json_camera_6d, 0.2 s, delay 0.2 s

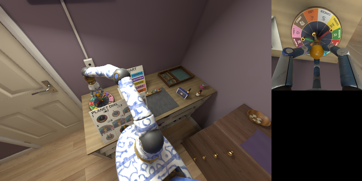R -354 32 846, -1 65 76, -100 5 -5, 35, tips 0 -26 146, 22 13 146, -22 13 146. Base. Camera 808, 0 -65 -76
{"arm": {"position": [-0.354, 0.032, 0.846], "rotation": [0.072, 0.756, -0.650, -0.997, 0.051, -0.051], "gripper": 0.035, "thumb": [0.000, -0.026, 0.146], "index": [0.022, 0.013, 0.146], "middle": [-0.022, 0.013, 0.146]}, "base": [0.000, 0.000, 0.000]}

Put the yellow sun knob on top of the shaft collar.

{"arm": {"position": [-0.356, 0.034, 0.846], "rotation": [-0.717, 0.524, -0.460, -0.697, -0.546, 0.465], "gripper": 0.020, "thumb": [0.000, -0.001, 0.134], "index": [-0.010, -0.006, 0.125], "middle": [0.009, -0.004, 0.126]}, "base": [0.000, 0.000, 0.000]}
